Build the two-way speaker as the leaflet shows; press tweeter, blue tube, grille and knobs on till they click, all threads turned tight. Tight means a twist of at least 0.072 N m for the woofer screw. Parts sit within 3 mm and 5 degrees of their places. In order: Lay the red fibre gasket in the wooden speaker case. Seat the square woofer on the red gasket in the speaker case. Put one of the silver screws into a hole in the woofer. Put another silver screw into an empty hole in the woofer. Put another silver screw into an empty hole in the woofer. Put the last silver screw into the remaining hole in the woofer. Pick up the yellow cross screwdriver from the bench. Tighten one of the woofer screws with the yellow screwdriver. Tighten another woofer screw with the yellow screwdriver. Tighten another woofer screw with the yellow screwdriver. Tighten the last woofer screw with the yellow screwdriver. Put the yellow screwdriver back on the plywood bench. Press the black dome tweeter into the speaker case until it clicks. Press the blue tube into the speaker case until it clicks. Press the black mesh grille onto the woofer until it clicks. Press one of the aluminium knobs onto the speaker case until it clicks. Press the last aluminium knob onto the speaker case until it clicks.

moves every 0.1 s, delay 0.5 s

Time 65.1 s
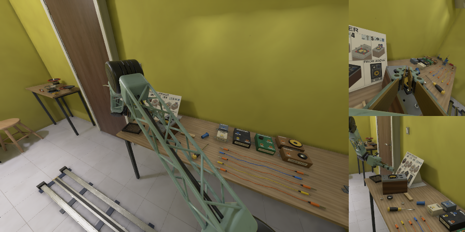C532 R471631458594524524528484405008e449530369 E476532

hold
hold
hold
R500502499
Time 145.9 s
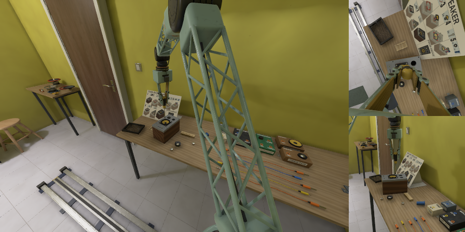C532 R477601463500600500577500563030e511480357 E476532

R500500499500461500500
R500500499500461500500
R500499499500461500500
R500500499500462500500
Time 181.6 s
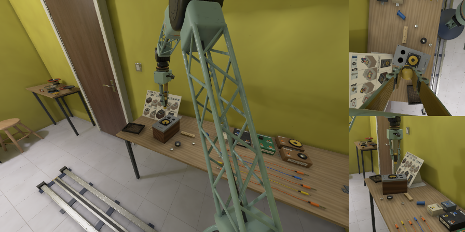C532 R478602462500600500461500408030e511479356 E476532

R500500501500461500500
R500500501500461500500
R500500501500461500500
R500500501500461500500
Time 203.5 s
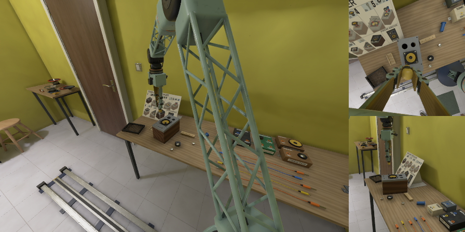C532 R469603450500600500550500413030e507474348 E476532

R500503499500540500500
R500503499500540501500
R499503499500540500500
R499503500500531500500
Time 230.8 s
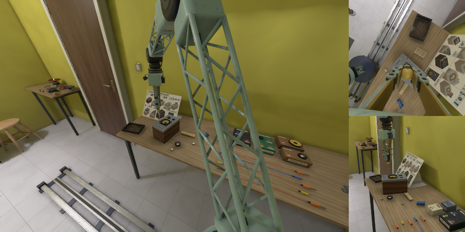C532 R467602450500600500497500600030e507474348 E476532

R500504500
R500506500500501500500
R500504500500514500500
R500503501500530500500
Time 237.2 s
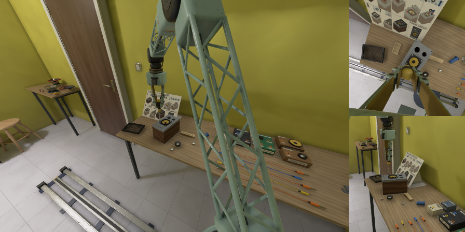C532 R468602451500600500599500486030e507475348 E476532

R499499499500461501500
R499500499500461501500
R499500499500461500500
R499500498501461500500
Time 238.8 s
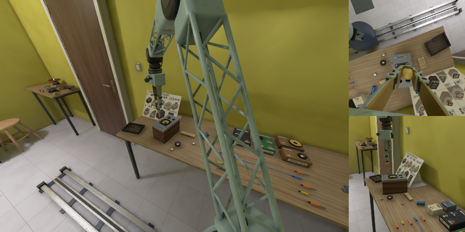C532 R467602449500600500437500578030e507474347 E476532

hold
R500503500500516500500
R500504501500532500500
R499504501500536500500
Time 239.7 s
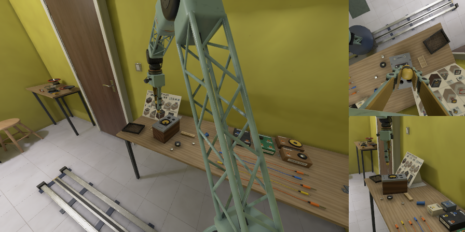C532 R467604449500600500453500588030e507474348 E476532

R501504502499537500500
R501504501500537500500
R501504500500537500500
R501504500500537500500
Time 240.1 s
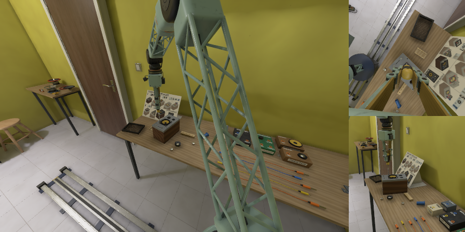C532 R467604450500600500508500600030e506475348 E476532

R501504501499537500500
R501504500500537500500
R502504500500537500500
R502504500500535501500
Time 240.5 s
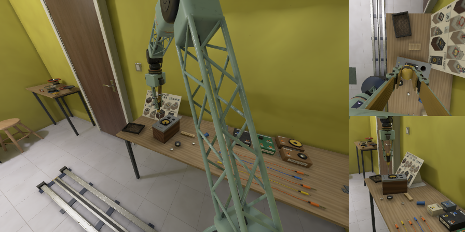C532 R467604451500600500560500580030e506475349 E476532

R501504500499527501500
R500504500500517500500
R500504499500513500500
R501504500500513500500
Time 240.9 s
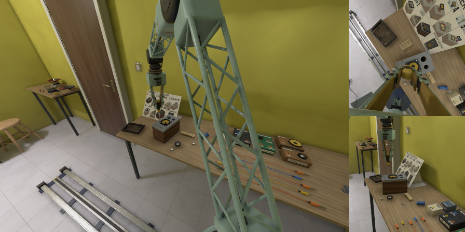C532 R467604451500600500593500536030e506475349 E476532

R501504500500513501500
R501504500500514501500
R501504499500523500500
R501504499500533500500
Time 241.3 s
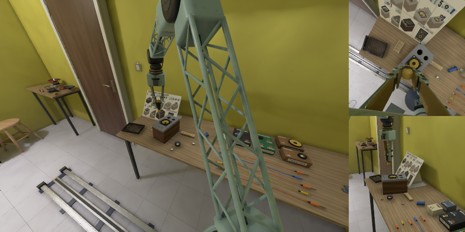C532 R468604451500600500600500496030e507475349 E476532

R501504499500537500500
R501504500500536501500
R501504500499527501500
R499500501500490500500
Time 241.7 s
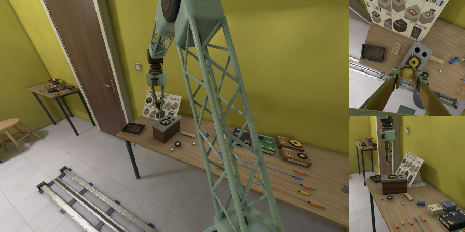C532 R468604451500600500597500476030e507475349 E476532

R499500500
hold
hold
hold
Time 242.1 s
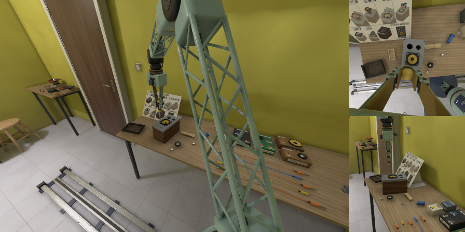C532 R468604450500600500573500432030e507474348 E476532

R500502500500517500500
R500504499500531500500
R501504499500522500500
hold
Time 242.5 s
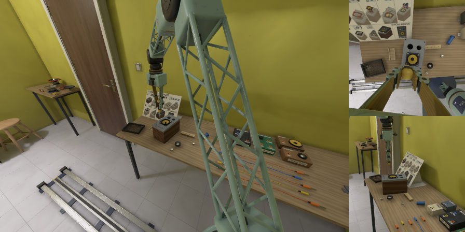C532 R468603450501600500579500439030e507474348 E476532

R500504500500503500500
hold
hold
hold
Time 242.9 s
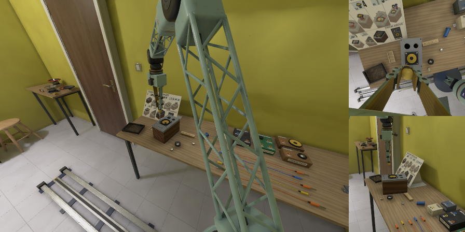C532 R468604450500600500563500422030e507474348 E476532

R500504500500518500500
R501504500500532500500
R501504500500523500500
R500504500500509500500
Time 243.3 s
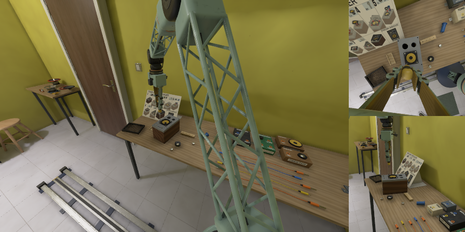C532 R468604450500600501558500418030e507474348 E476532

R500504500
hold
hold
R500503501500494500500
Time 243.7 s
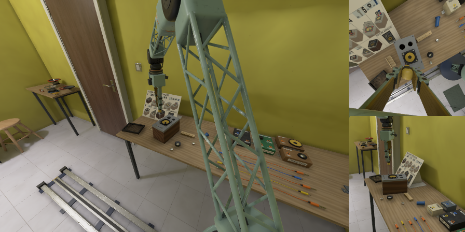C532 R469604450501600500538500407030e507474348 E476532

R500500501500487500500
R500493501500490500500
R500485500
R500487499
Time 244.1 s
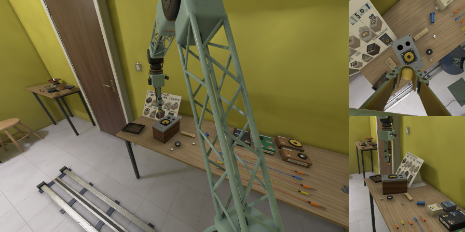C532 R469604450500600500532500405030e507474348 E476532

R501496500500497500500
R504501502500483500500
R507500503499469500500
R508499503499464501500
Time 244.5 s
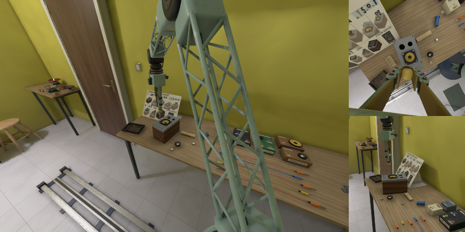C532 R469603450500600500543500410030e507474348 E476532

R508499502500463500500
R508498501500462500500
R507498502501462499500
R507500502500463499500
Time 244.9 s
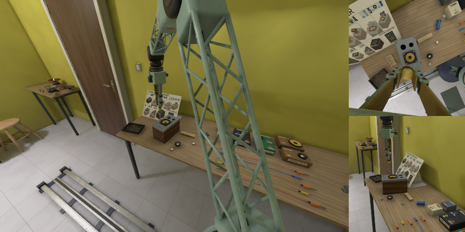C532 R469599450500600500553500415030e508473346 E476532

R507499501500463500500
R507499501500462500500
R507499501500462500500
R507500501500462500500
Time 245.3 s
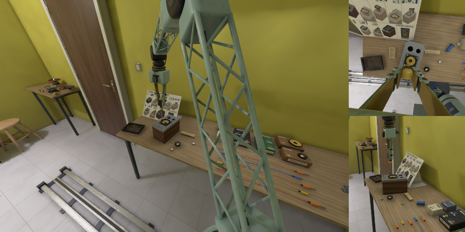C532 R473599451499600500591500458030e510473347 E476532

R507500501500462500500
R507499500500462500500
R507499500500462499500
R508500500500462499500
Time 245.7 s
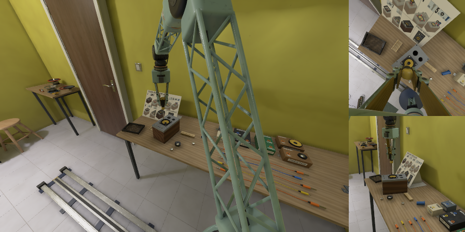C532 R476599452500600500599500516030e511473347 E476532

R508500500500462500500
R508500500500463500500
R508500500500463500500
R508501500500462500500
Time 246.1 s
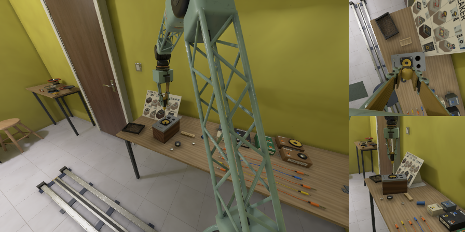C532 R479599452500600500573501568030e513472347 E476532

R509501500500462500500
R509500500500462500500
R509501499500462500500
R509501499500462500500
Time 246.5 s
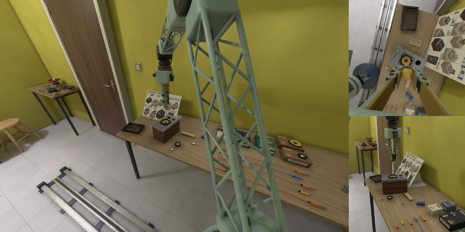C532 R483599452500600500523500597030e515472347 E476532

R507501500500462500500
R505501500500461500500
R503502499500461500500
R502501499500461500500
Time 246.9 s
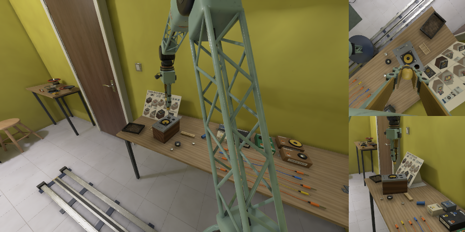C532 R487599452500600500465500594030e516471347 E476532

R501501500500461500500
R501501500500471500500
R500501500500488500500
hold
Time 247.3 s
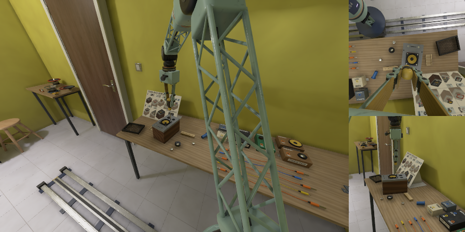C532 R490600452500600500418500557030e518471346 E476532

hold
hold
R500501500500499500500
R501502499
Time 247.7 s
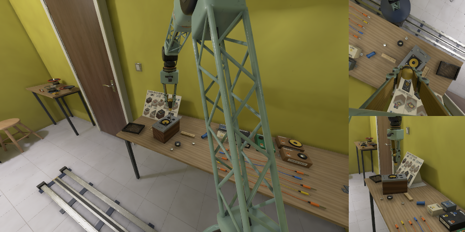C532 R490600452500600499400500506030e518471347 E476532

R501504499
R500504500501500500500
R499504500
R500503500500503500500
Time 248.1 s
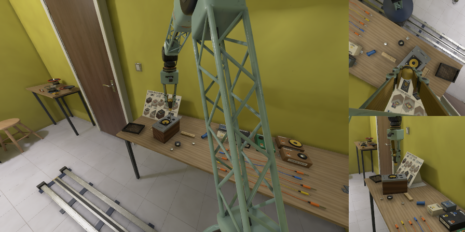C532 R490600452500600500400500504030e518471347 E476532

R500503500500517500500
R499503500500531500500
R498503500500538500500
R498503501500539500500
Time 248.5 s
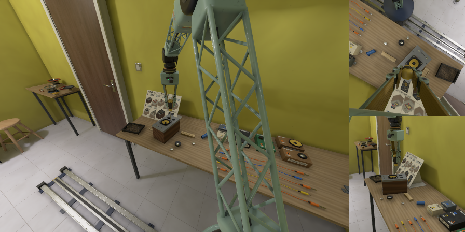C532 R490602452500600500400500503030e518471347 E476532

R499503501500539501500
R499503501500539501500
R500503501500539501500
R499503501500539500500
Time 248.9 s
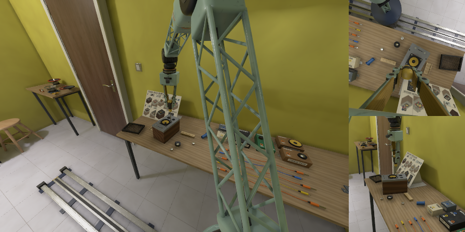C532 R490603452500600500406500535030e518471347 E476532

R499503501500540500500
R500503502500541501500
R501503502500541501500
R501503502500541501500
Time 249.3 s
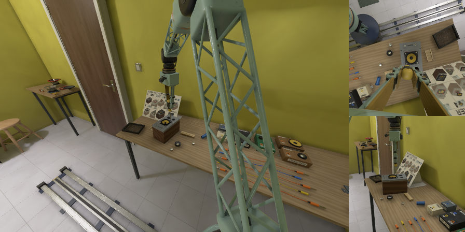C532 R489603452500600500443500582030e517472347 E476532

R500503501500540500500
R500503501500540500500
R501503501500541501500
R501503502500541501500
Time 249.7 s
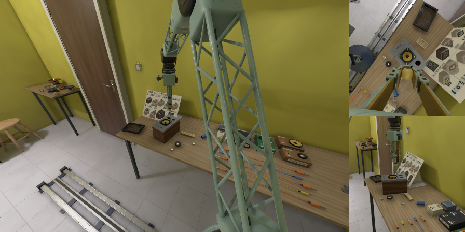C532 R489603453500600500501500600030e517472348 E476532

R501503502500541501500
R501503501500541501500
R502503501500541501500
R502503500500541501500
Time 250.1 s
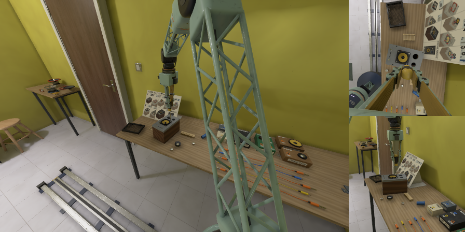C532 R489603453501600501559499581030e517472348 E476532

R501503501500540500500
R501503500500541500500
R501503500500541500500
R501503500500541501500
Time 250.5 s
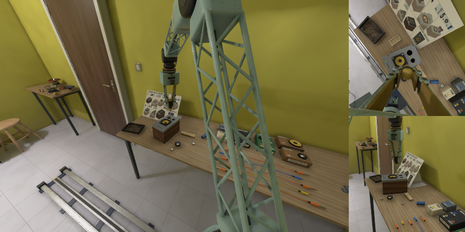C532 R490603454500600500595500530030e517472349 E476532

R501503499500541501500
R501503499500541500500
R500503499500541500500
R500503499500540500500
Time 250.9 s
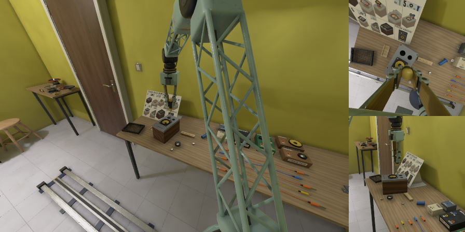C532 R491603454500600500595500469030e518472349 E476532

R501503499500540501500
R501503499500540501500
R500503499500540500500
R499503499500540500500
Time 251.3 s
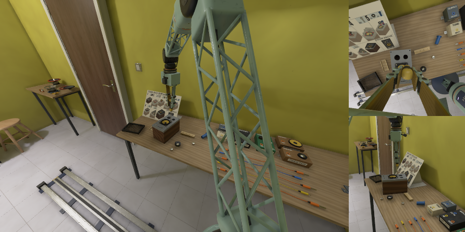C532 R491603454500600500559500419030e518472348 E476532

R499503498500539500500
R499503499500539500500
R499503499500539500500
R499503499500539500500
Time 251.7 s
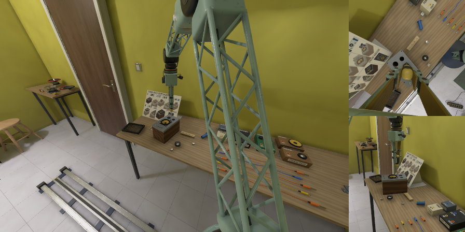C532 R492603453500600500501500400030e519472348 E476532

R499503499500537500500
R499503499500523500500
hold
R500503500500501500500
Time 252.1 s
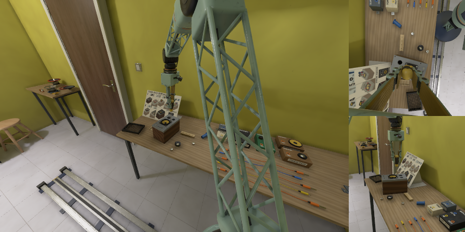C532 R491603452500600500444500417030e518472348 E476532

hold
hold
R500499500
R500496500
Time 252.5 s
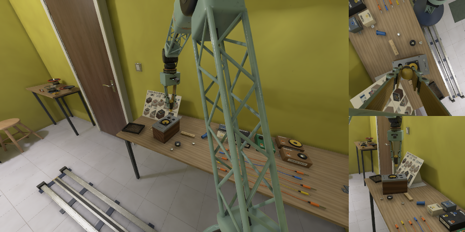C532 R491603452500600500415500447030e518471347 E476532

R500495499
R500497500501497500500
R501500501500483500500
R501500501500468500500
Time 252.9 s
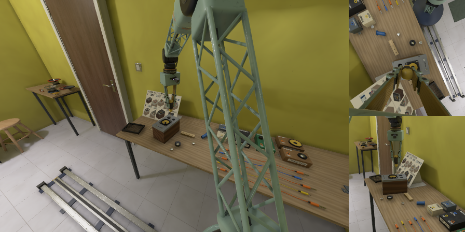C532 R491603452500600500415500448030e518471347 E476532

R501500501500462500500
R501499501500462500500
R501500502500461500500
R500500501500461500500
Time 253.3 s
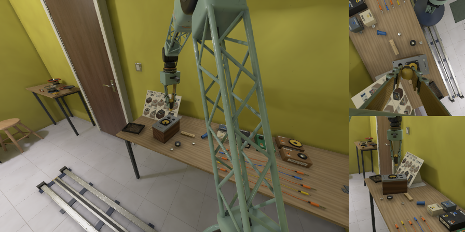C532 R491601452500600500418500443030e518471346 E476532

R500500501500461500500
R500500502500461500500
R500500502500461500500
R499500501500461500500
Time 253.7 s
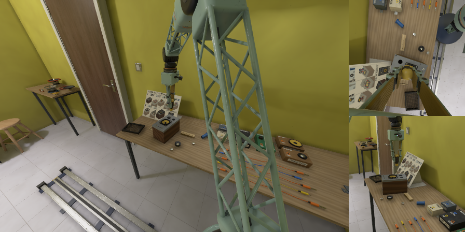C532 R492601453500600500463500407030e519471347 E476532

R499499501500461500500
R499499502500461500500
R499500502500461500500
R499500501500461500500
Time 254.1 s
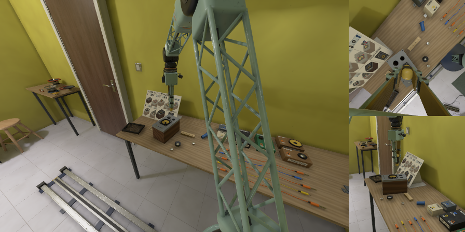C532 R492602453500600500523500403030e519471347 E476532

R499500500500461500500
R498500500500461500500
R498500500500461500500
R498500500500461500500
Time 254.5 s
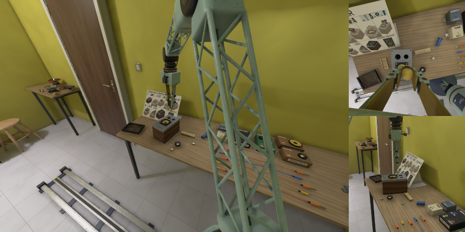C532 R491601454500600500574500433030e518472348 E476532

R499500499501461500500
R499500499501460500500
R499499499500461500500
R498499500500461500500
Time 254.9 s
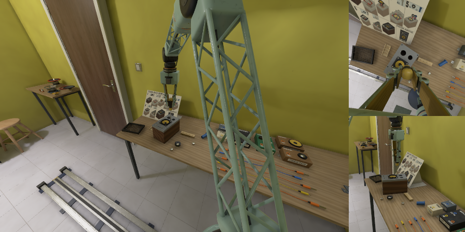C532 R490602454500600500599500488030e518472348 E476532

R498500500500461500500
R499499499500461500500
R500500499500461500500
R500500498500461500500
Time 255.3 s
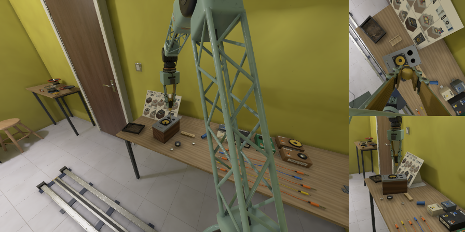C532 R490602454500600500588500547030e518472348 E476532

R500500498500461500500
R500499498500461500500
R500499499500461500500
R500500499500461500500
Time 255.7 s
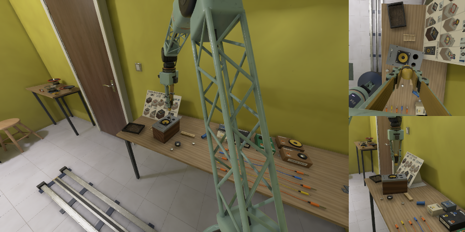C532 R489602453500600500545500589030e518472348 E476532

R501500499500462500500
R501500499500474500500
R500501499
R500504500500499500500
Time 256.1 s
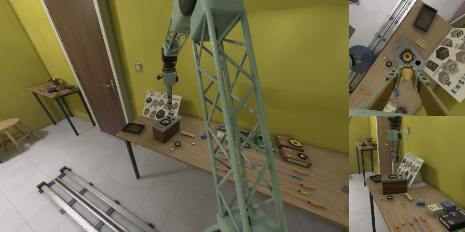C532 R489601453500600500486500599030e518472347 E476532

R500506500500501500500
R500505500500513500500
R499503501500530500500
R499503501499538500500
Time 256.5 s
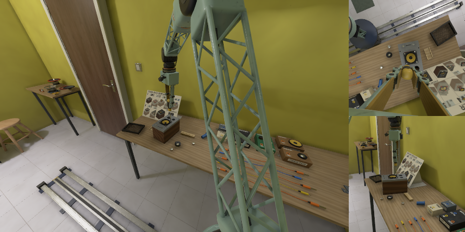C532 R489602452500600500443500582030e518471347 E476532

R500503501500539500500
R500503501500540501500
R501503501500540501500
R501503502499540501500
